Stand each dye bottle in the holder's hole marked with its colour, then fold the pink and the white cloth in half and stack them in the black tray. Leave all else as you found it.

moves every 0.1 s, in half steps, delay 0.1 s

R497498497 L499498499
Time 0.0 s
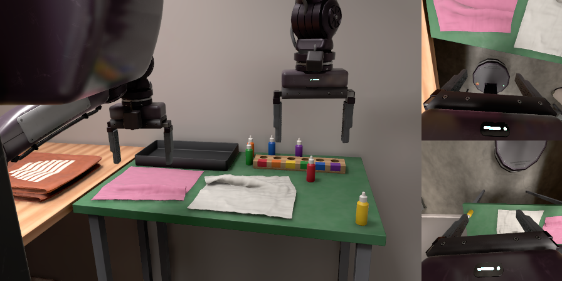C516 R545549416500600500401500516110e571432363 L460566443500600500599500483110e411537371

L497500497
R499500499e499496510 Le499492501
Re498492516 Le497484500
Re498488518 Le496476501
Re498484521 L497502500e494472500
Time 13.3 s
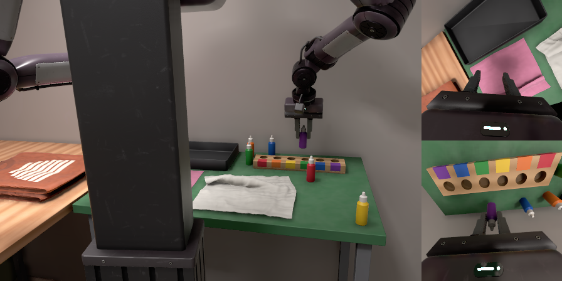C516 R572580531509595530404500528023e585491441 L455568510504594534564524427050e391512427

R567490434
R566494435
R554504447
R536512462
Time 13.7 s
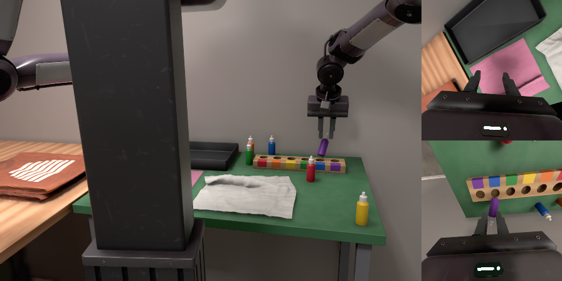C516 R585578519509595530404500528019e595484429 L455568510504594534564524427050e391512427

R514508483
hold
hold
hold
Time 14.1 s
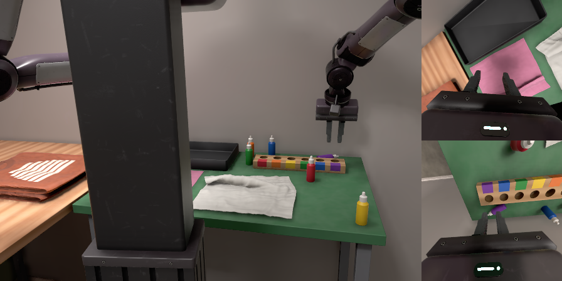C516 R590580514509595530404500528019e597482425 L455568510504594534564524427050e392512427

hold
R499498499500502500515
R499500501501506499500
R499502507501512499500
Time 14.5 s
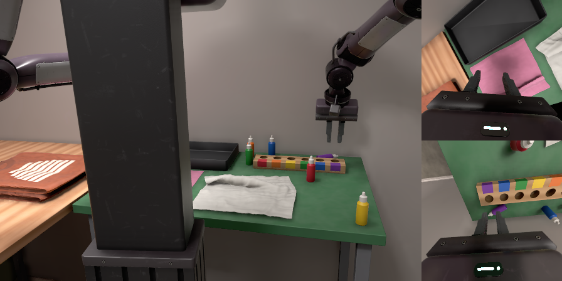C516 R590580514509595530404500529019e597482426 L455568510504594534564524427050e392512427

R497504511501522499500
R496504516503530497500
R498506516504532496500
R498506518503532497500
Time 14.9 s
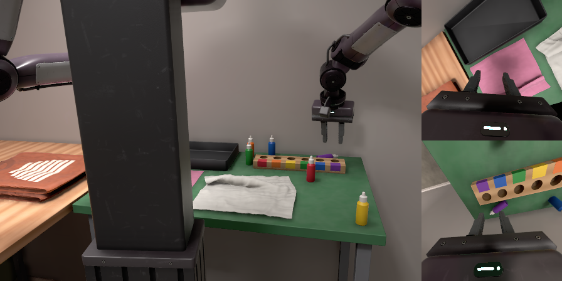C516 R589582517516594529411501546034e594485427 L455568510504594534564524427050e392512427

R498506518503534497500
R497506517504534496500
R498508516504534496500
R498508516503534497500
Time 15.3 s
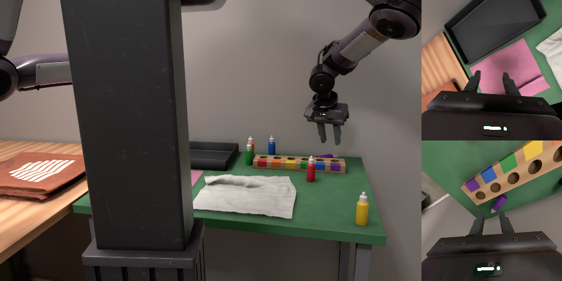C516 R590584522525593526426501567034e589491431 L455568510504594534564524427050e392512427

R497506517503532497500
R497506517504532496500
R497506514504532496500
R498504513503528497500
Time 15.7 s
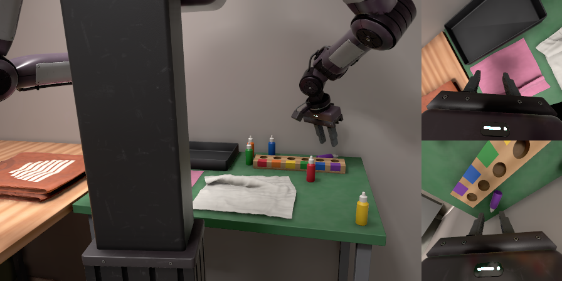C516 R590586526533592521445501583034e583495436 L455568510504594534564524427050e391512427

R500502508501522499500
R499502504501516499500
hold
hold
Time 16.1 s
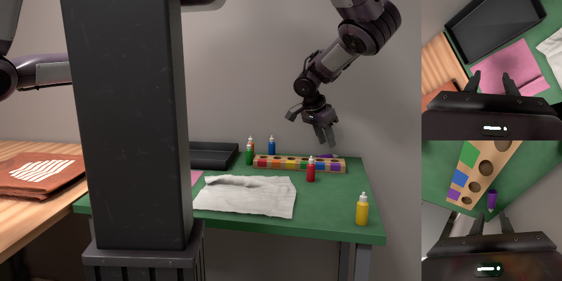C516 R590587528537592517457501590034e578498440 L455568510504594534564524427050e391512427

R499498499
hold
hold
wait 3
R499512499
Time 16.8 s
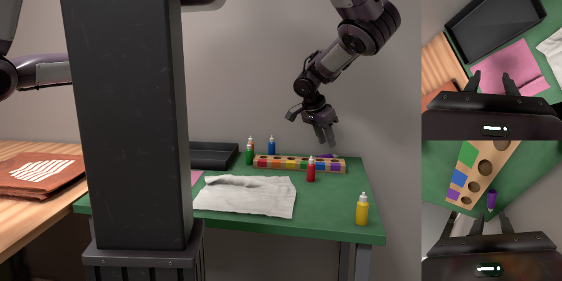C516 R590587528537591517458500591034e578498440 L455568510504594534564524427050e391512427

R500528500500502500500
R503536500
R503536500501502499500e486500523
R501534499501502499500
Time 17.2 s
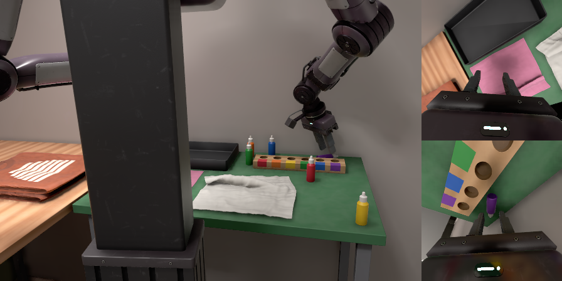C516 R590593528537591516459501591034e576499442 L455568510504594534564524427050e391512427

R500526500501502501500
R500518497
R499508499
hold
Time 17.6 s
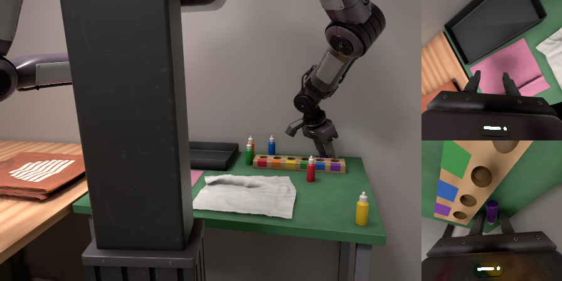C516 R591599528537592516460500592034e573499445 L455568510504594534564524427050e391512427

hold
R500498497501500499482
hold
hold
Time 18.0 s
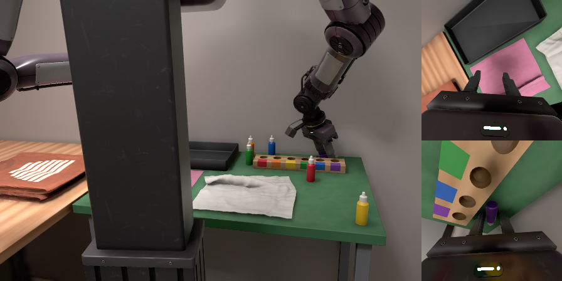C516 R591599529537591517460499592034e573499445 L455568510504594534564524427050e391512427

hold
hold
hold
hold
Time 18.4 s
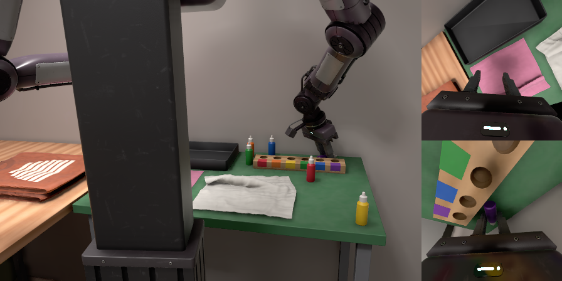C516 R591599528537591517460499592023e573499445 L455568510504594534564524427050e391512427

hold
R497498497500500500493
R497498497500500500504
hold
hold
R499498499
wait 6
R497498500
hold
hold
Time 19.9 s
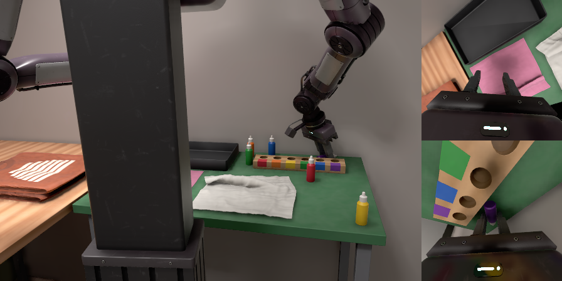C516 R590599529537591517460500592023e573499445 L455568510504594534564524427050e391512427

hold
R499476499
R499454496
R496442473500502500500
R492442446499504501500
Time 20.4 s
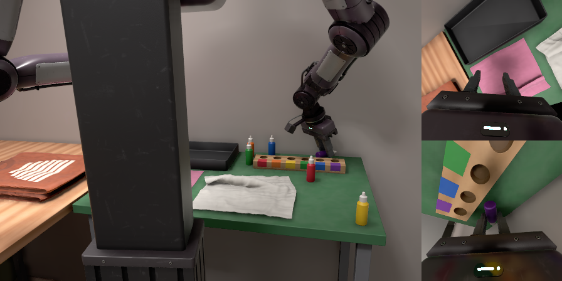C516 R590596529537591517460499592023e575499443 L455568510504594534564524427050e391512427

R488462419500506500500e534496435
R484486401499506499500
R481498392499506499500
R482498394500508500500
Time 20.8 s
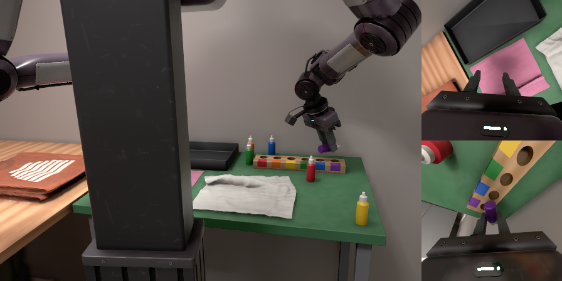C516 R588587516538591516463499593023e583498428 L455568510504594534564524427050e391512427

R480500394499508501500
R480500394499506501500e526474438
R481500395499506499500e530464445
R482500397499506499500e527462451
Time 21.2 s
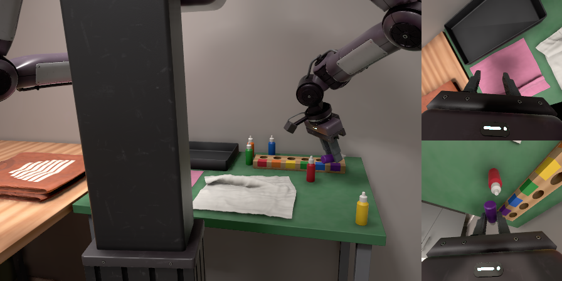C516 R583586490538591513468500595023e589494411 L455568510504594534564524427050e392512427

R484504407500506500500e522464459
R486510424500506500500e516470473
R489526443e507486490
R492544463e501500501
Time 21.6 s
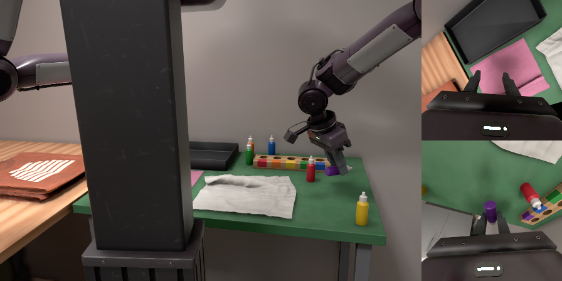C516 R580588470539591511472500596023e594485402 L455568510504594534564524427050e392512427

R496546482e494512508
R497538494e490516510
R497526497
R497514497500500500518
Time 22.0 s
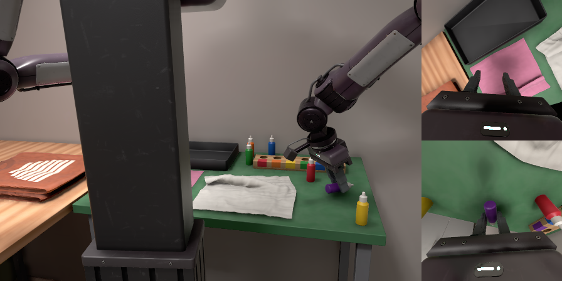C516 R579597465539591511473500596023e594487404 L455568510504594534564524427050e392512427

hold
hold
hold
hold
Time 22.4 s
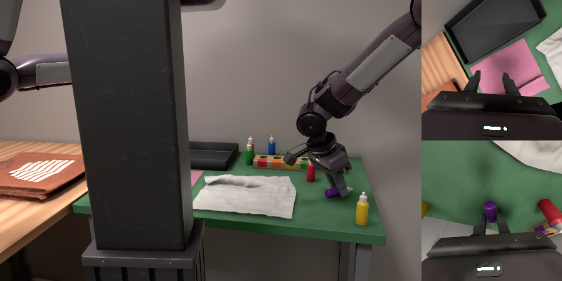C516 R579599465539591511473500596023e593488404 L455568510504594534564524427050e392512427

hold
hold
Re507494513
Re511490526
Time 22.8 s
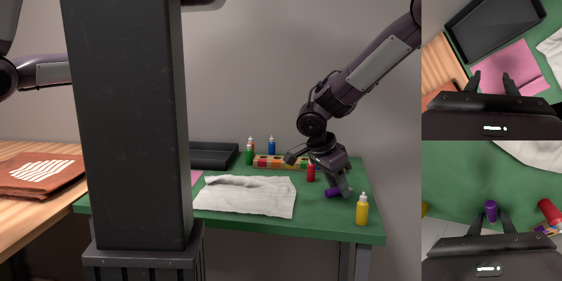C516 R579599465539591511473500596041e593488404 L455568510504594534564524427050e392512427

Re511488528
Re510490527
R499498499500500503500e510490521
R497498497499500510500e507490510
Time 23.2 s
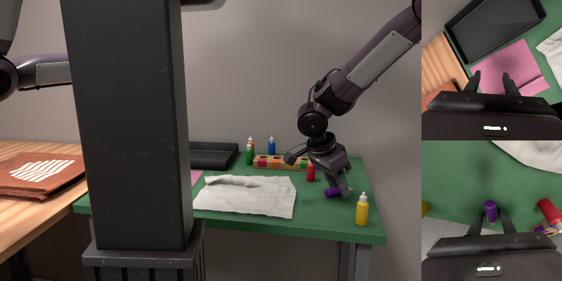C516 R579599465539591511473500596041e595485409 L455568510504594534564524427050e392512427

R497500497496500518500
R497500497491500525500
R496498499490500532500
R496498499491500534500
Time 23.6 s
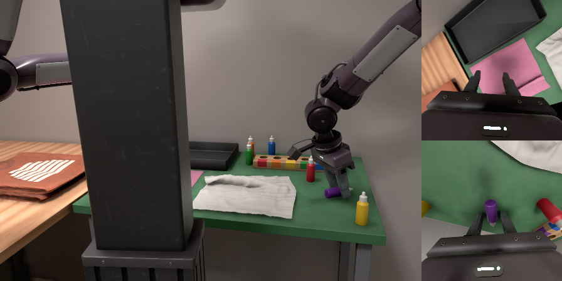C516 R579599465527596508473500596041e597482410 L455568510504594534564524427050e392512427

R497498497491500534500
R497498497488500534500
R497498500488500534500
R497498500491500534500
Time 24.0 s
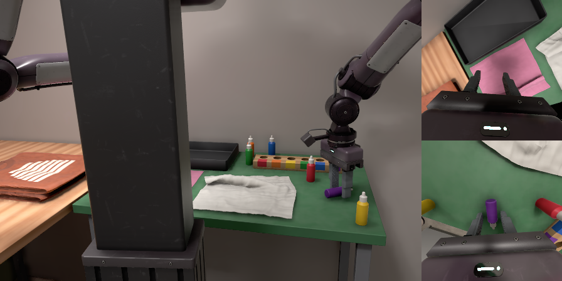C516 R579599465502600500473500596041e599480411 L455568510504594534564524427050e392512427

R496496499491500534500
R497496497490500535500
R497498497490500535500
R499498499490500532500
